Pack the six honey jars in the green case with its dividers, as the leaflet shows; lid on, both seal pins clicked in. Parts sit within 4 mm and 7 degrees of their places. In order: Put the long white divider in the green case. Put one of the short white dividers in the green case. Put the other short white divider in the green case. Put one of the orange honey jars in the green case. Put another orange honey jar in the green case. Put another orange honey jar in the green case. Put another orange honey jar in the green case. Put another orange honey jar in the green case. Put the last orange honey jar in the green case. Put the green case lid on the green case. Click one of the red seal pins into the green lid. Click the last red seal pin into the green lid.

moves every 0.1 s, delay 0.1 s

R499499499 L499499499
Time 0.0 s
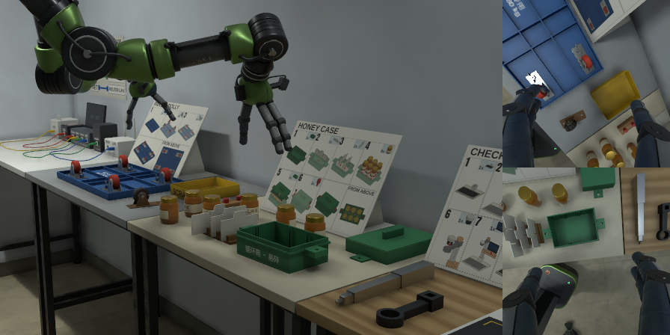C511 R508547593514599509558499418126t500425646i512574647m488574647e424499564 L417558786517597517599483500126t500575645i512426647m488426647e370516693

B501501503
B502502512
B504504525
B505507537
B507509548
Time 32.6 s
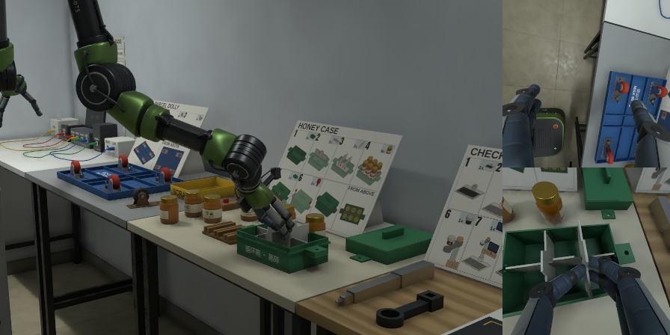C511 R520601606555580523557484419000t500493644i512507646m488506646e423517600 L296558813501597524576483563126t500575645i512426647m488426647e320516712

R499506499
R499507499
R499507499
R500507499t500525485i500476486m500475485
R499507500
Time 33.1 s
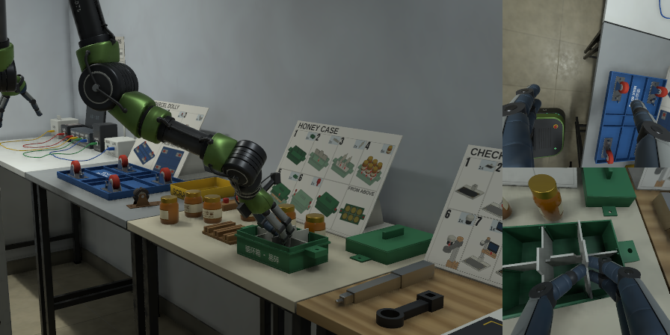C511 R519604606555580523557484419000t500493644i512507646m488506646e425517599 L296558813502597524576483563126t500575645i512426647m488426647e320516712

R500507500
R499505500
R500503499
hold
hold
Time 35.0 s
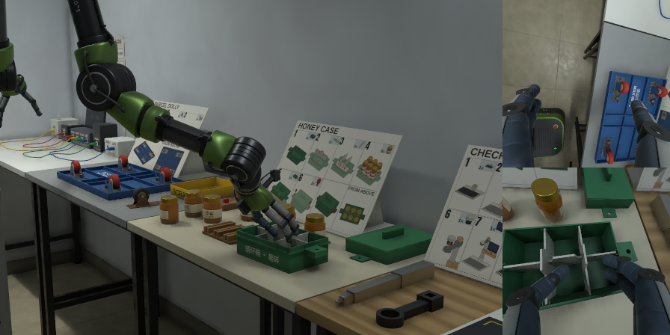C511 R518600606555580523557484419051t500465646i512533647m488534647e420518601 L296558813501597524576483563126t500575645i512426647m488426647e320516712

R464479530
R456481539500498502500
R454484543500495504500
R453488546500492506500
R454491548500491507500
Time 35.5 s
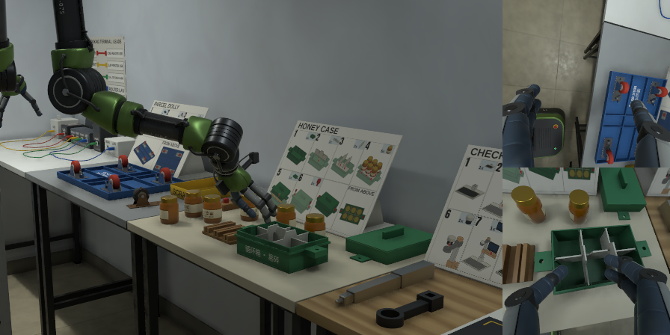C511 R503592620552582524559485421053t500464646i512534646m488534647e401519606 L296558814501597524576483563126t500575645i512426647m488426647e320516712

R454494549500490508500
R455495550500489509500
R456497551499488509500
R456497551498488509500
R456499551497488509500
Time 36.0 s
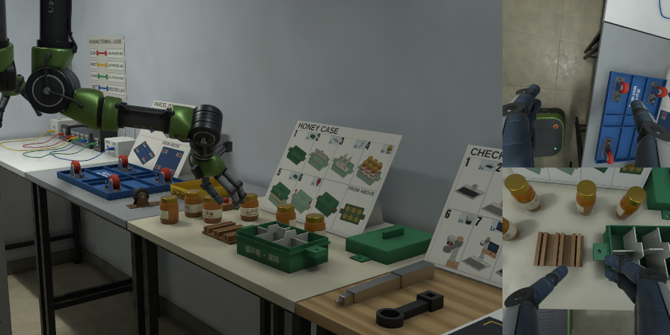C511 R484590642538588529572491431053t500464646i512534646m488534647e391519603 L296558814501597524576483563126t500575645i512426647m488426647e320516712

R456499551497489509500
R456500552497490509500
R456501552498491508500
R457501552498492506500
R456501552499494505500
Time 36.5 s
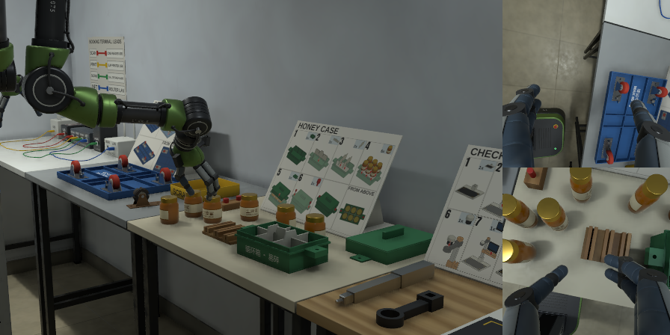C511 R465590664524593528582497442053t500464646i512534646m488534647e392518598 L296558814501597524576483563126t500575645i512426647m488426647e320516712

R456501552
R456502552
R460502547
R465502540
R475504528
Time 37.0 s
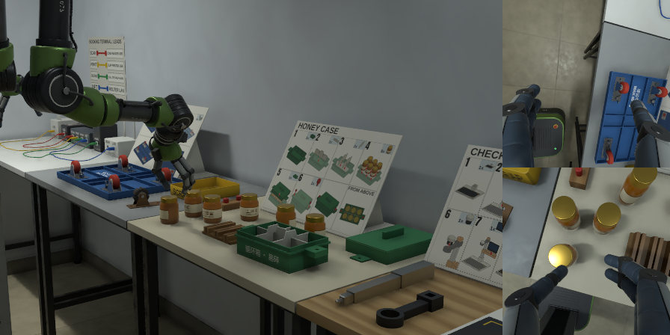C511 R447591685520594527584498446053t500464646i512534646m488534647e396519596 L296558814501597524576483563126t500575645i512426647m488426647e320516712

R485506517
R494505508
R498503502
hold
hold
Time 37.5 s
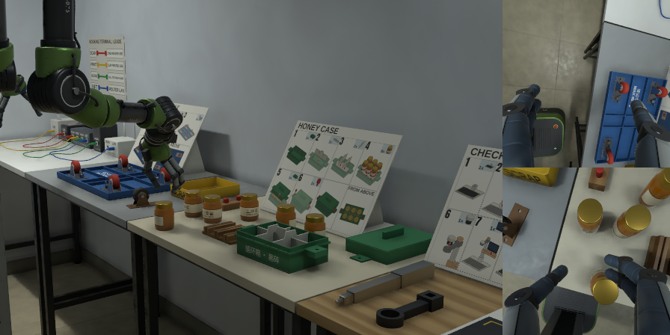C511 R441593691519594528584499446053t500464646i512534646m488534647e398519597 L296558814502597524576483563126t500575645i512426647m488426647e320516712

hold
R506500506500502500500
R514500515499504500500
R524499527499508500500
R531498535499511500500
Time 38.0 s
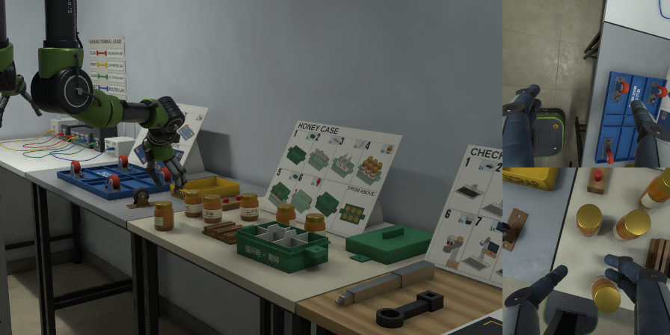C511 R445593695520594527582499442053t500464646i512534646m488534647e401519601 L296558813502597524576483563126t500575645i512426647m488426647e320516712

R533495537500512500500
R531495534501510500500
R522498524
R513501514501503499500
R506503505
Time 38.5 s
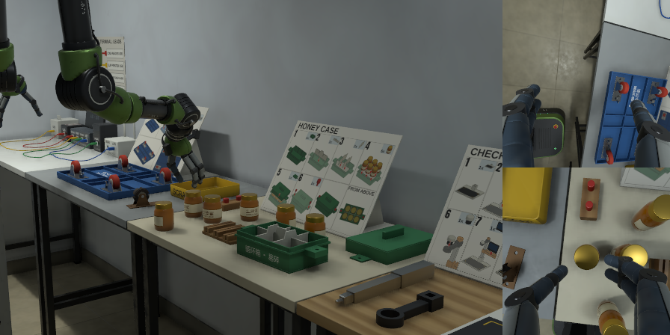C511 R456592708523594524574499433053t500464646i512534646m488534647e409519612 L296558814501597524576483563126t500575645i512426647m488426647e320516712

hold
hold
R500499499
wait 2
R501505500
R502511501
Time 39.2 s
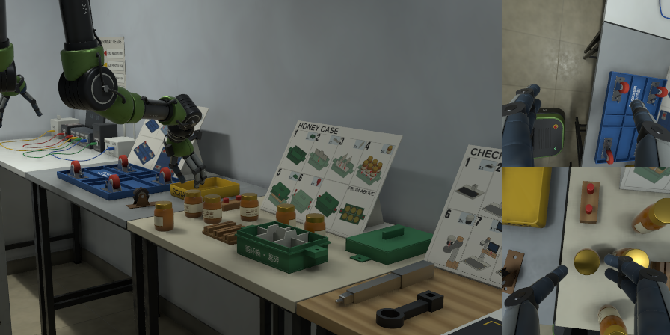C511 R457593709524594524574499432053t500464646i512534646m488534647e410519614 L296558814502597524576483563126t500575645i512426647m488426647e320516712

R503515502501501501500
R502517501
R502516501
R502513500500500500500
R501508500
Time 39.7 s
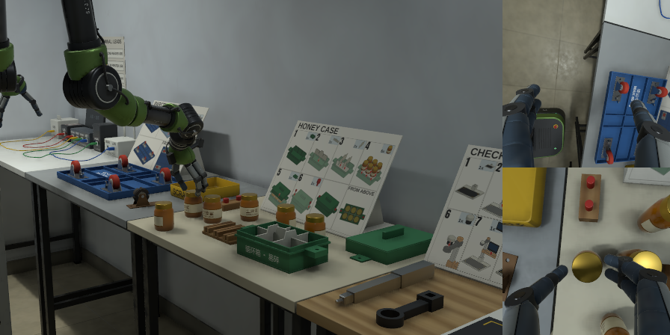C511 R458599710523594525573500432053t500464646i512534646m488534647e411519616 L296558814502597524576483563126t500575645i512426647m488426647e320516712

hold
hold
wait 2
Rt500505500i500495500m500495500
hold
Rt500505500i500495500m500495500
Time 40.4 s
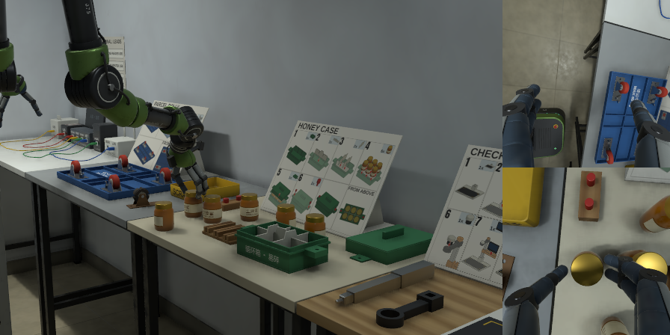C511 R458601710524594525573499432049t500466646i512532646m488533647e412518617 L296558814502597524576483563126t500575645i512426647m488426647e320516712

Rt500505500i500495500m500495500
Rt500505500i500495500m500495500
Rt500501500i500499500m500499500
Rt500513496i500491498m500490497
Rt500524491i500482495m500481494
Rt500532486i500475491m500475491
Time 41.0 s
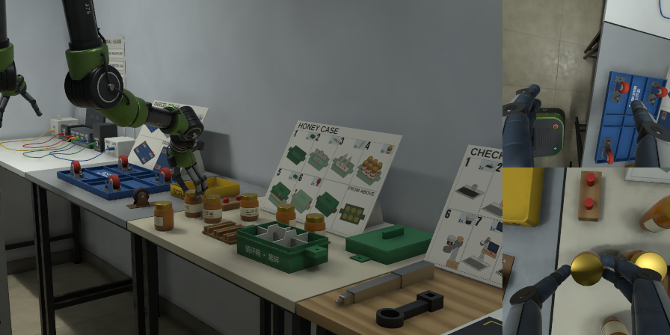C511 R458601710524594525573499432040t500471645i512528647m488529647e412518617 L296558814502597524576483563126t500575645i512426647m488426647e320516712

Rt500530487
R500494499t500530487i500474491m500474491
R500484499
R502470496t500529488
R504456491
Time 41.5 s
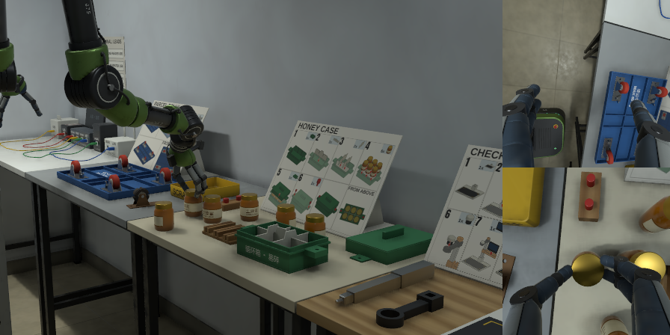C511 R458600710523594524573499432038t500473644i512528646m488528646e412518617 L296558814502597524576483563126t500575645i512426647m488426647e320516712

R509448481
R516447470
R524453460
R531462453
R536471448
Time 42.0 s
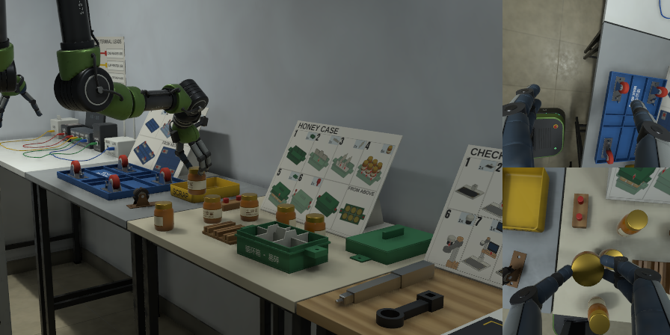C511 R464579700523594525573500432038t500473644i512528646m488528646e407519608 L296558814502597524576483563126t500575645i512426647m488426647e320516712

R540479446500499500500
R542485444
R542490443500498499500
R543494443
R543497442499498499500
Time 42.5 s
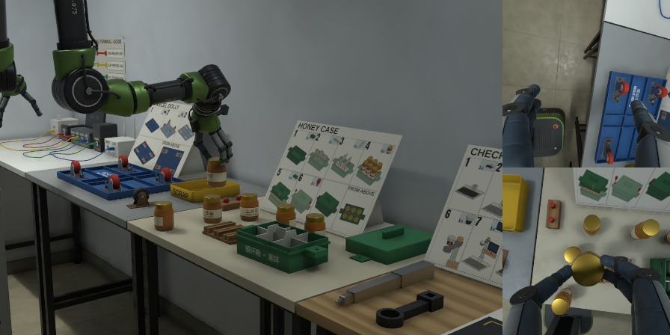C511 R481571678523594526574500433038t500473644i512528646m488528646e407519607 L296558814502597524576483563126t500575645i512426647m488426647e320516712

R543500442
R543502442499498499500
R543504442
R543505443
R542507443499498500500
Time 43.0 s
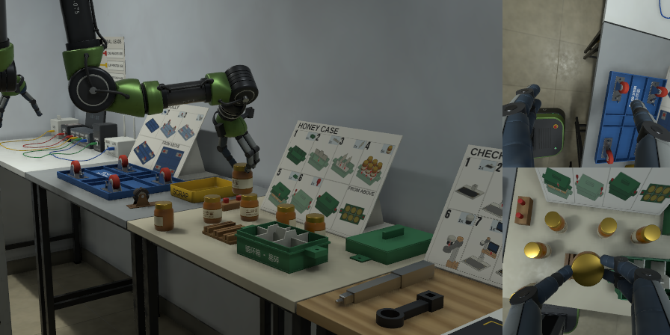C511 R499572655523594526576499435038t500473644i512528646m488528646e417519608 L296558814502597524576483563126t500575645i512426647m488426647e320516712

R542509443
R542510443499498500500
R541511443
R538511447499499499500
R533511453
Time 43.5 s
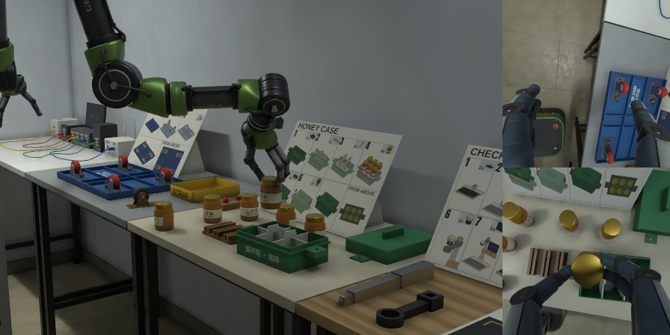C511 R515576634523594527578499437038t500473644i512528646m488528646e430516606 L296558813502597524576483563126t500575645i512426647m488426647e320516712

R524511464499499500500
R514510477
R507508488
R502504495
hold
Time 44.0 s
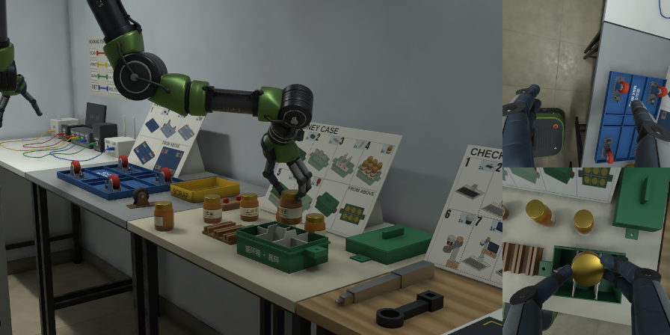C511 R525581620522594526578499438038t500473644i512528646m488528646e442511602 L296558813501597524576483563126t500575645i512426647m488426647e320516712

hold
hold
R499503499498500499500
R498507500
R498511500498500500500
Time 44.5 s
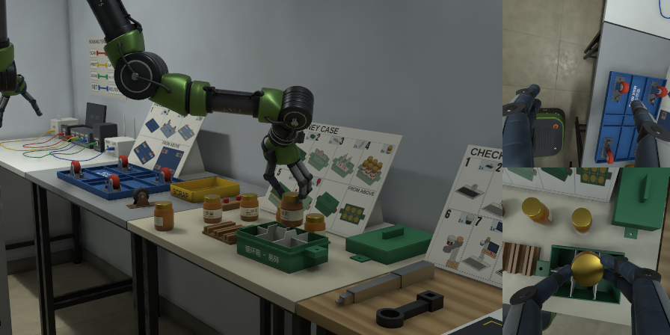C511 R525583620523594525578497438038t500473644i512528646m488528646e442511602 L296558813501597524576483563126t500575645i512426647m488426647e320516712

R498513500
R499515500
R499517500
R499520499
R499522499
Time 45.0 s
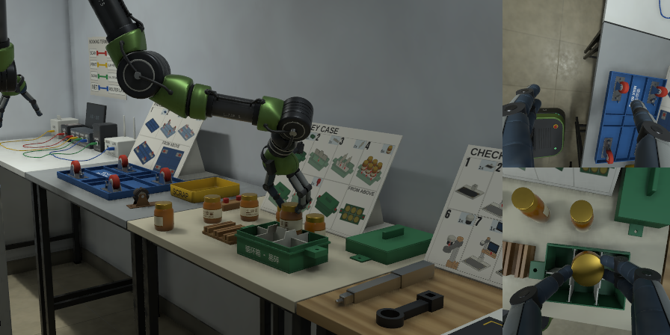C511 R525589620522595524578497438038t500473644i512528646m488528646e443511602 L296558813501597524576483563126t500575645i512426647m488426647e320516712

R499523499
R499522499
R499518499
R499514499
R499508500
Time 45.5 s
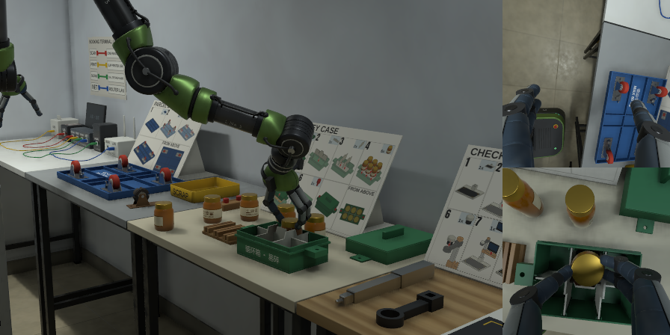C511 R525599620522595524578497438038t500473644i512528646m488528646e448508602 L296558813501597524576483563126t500575645i512426647m488426647e320516712

Rt500528489i500473490m500473490
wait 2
R499499499
hold
R499500499t500515496i500486497m500486497
Rt500501500i500499500m500499500
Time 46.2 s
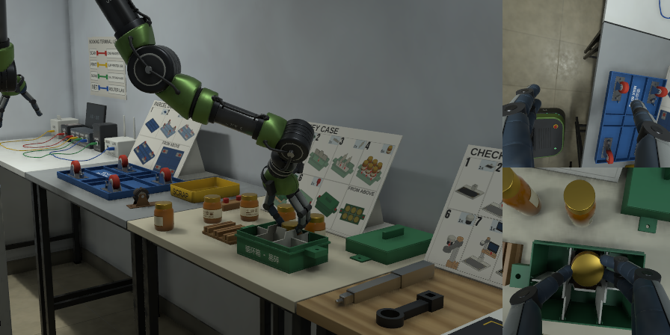C511 R525600620523595524578497438038t500473644i512528646m488528646e449508602 L296558813501597524576483563126t500575645i512426647m488426647e320516712

Rt500499500i500501500m500501500
Rt500498500i500503500m500503500
Rt500497500i500503500m500503500
R499499500t500495500i500504500m500504500
R499496500t500494501
R499491499t500494501
